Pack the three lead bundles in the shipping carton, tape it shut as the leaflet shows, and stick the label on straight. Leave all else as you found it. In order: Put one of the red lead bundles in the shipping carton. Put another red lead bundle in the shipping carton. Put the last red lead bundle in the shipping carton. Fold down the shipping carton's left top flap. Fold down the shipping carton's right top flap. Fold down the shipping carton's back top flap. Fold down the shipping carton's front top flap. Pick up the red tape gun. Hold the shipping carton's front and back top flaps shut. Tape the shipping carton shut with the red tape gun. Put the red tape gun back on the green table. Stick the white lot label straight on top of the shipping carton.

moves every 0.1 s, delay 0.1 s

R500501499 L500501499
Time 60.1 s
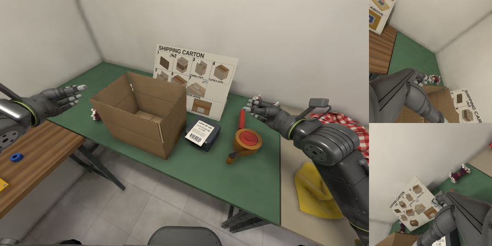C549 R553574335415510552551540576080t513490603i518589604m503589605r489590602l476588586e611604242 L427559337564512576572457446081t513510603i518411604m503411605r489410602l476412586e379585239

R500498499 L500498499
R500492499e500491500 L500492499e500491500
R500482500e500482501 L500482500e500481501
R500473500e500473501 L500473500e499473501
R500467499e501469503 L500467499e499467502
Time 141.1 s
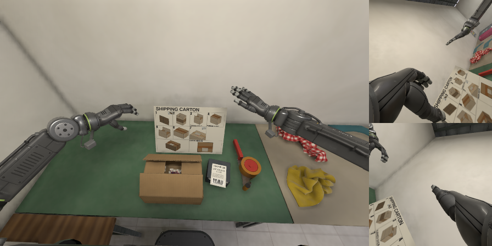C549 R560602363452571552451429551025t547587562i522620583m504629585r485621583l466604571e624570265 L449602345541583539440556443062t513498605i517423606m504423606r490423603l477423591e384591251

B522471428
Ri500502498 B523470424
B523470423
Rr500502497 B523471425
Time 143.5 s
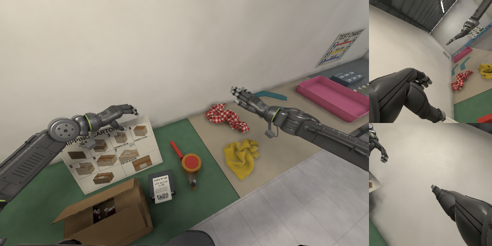C549 R560603363452571552451429551025t547587562i522621581m504629585r486620584l466604571e623569265 L449603345540583539440556443062t513498605i517423606m504423606r490423603l477423591e384590250

R500531499e500530500 L500531499e501530500
R500529499e500528500 L500529499e500529500
R500529499e500529500 L500530499e500529500
R500529499e500529500 L500530499e500529500
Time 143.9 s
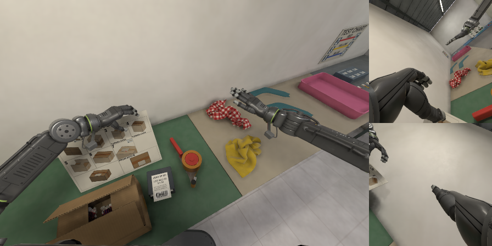C549 R560604363452571552451429551025t547587562i522621581m504629585r486620584l466604571e623571265 L449604345540583539440556443062t513498605i517423606m504423606r490423603l477423591e384592250

R500530499e500529500 L500530499e500529500
R500529499e500529500 L500529499e500528500
R500529499e500528500 L500528499e500528500
R500527499e500527500 L500527499e500527500
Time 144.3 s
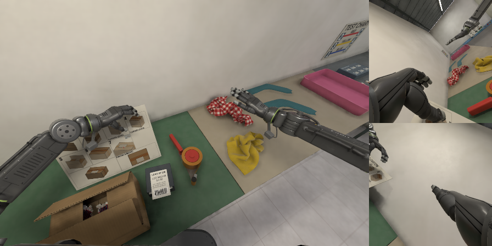C549 R560604363452571552451429551025t547587562i522621581m504629585r486620584l466604571e623570265 L449604345540583539440556442062t513498605i517423606m504423606r490423603l477423591e384591250

R500525499e501525500 L500525498e499526500
R500519499e502521500 L500519498e498523501
L500512499
hold
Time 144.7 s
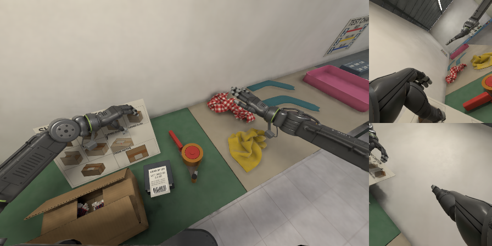C549 R560603363452571552451429551025t547587562i522621581m504629585r486620584l466604571e623570265 L449603345540583539440556442062t513498605i517423606m504423606r490423603l477423591e384590250

hold
hold
L504486501499502501500
L508470504497505501500
L512452507496507502500
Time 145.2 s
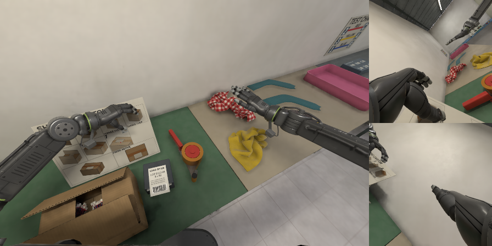C549 R560602363452571552451429551025t547587562i522621581m504629585r486620584l466604571e624570265 L449601345540583538440556443062t513498605i517423606m504423606r490423603l477423591e384591251

L515443510495509502500
L517437512494510503500
L520437516494512505500
L525446523493514509500
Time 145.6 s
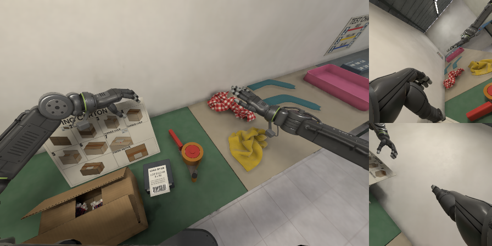C549 R560602363452571552451429551025t547587562i522621581m504629585r486621584l466604571e624570265 L454582349541586529433550446062t513498605i517423606m504423606r490423603l477423591e386585268

L532460529492516513500e536471575
L535490529491515515500e533469562
L535520525492512516500e527475544
R500501498 L531545517493509514500e522491526
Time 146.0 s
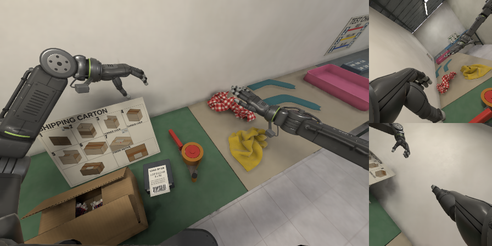C549 R560602363452571552451429551025t547587562i522621581m504629585r486621583l466604571e624570265 L462571356535593516420538453062t513498605i517423606m504423606r490423603l477423591e395579286

L527559510495506512500e519506515
L524565505495504509500
L524567502496502508500
L524567499496502507500
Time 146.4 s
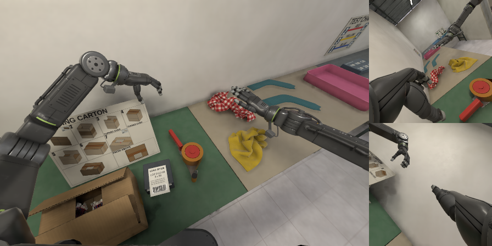C549 R560602362452571552451429551025t547587562i522621581m504629585r486621583l466604571e624570265 L471587360522597506412522458062t513498605i517423606m504423606r490423603l477423591e402578293

L523567498496501506500
L523567496496501505500
L523567494496501505500
L523566493496501505500
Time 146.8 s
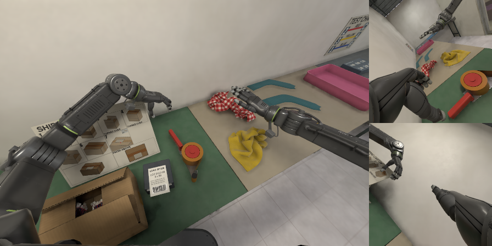C549 R560602362452571552451429551025t547587562i522621581m504629585r486621583l466604571e623570265 L479611360514599500410513459062t513498605i517423606m504423606r490423603l477423591e409587294

L523566492495501504500
L522562492496501504500
Rr500501498 L521557493496500503500
L518550493497500503500
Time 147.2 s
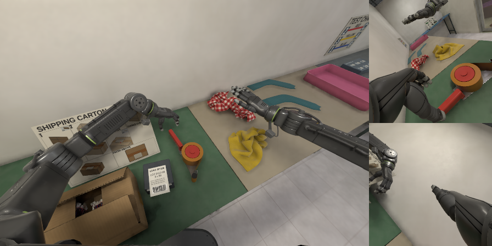C549 R560602362452571552451429551025t547587562i522621581m504629585r486621583l466604571e623570265 L486629358510599495409507460062t513498605i517423606m504423606r490423603l477423591e415593294

L515541494497500503500
L509528495
hold
hold
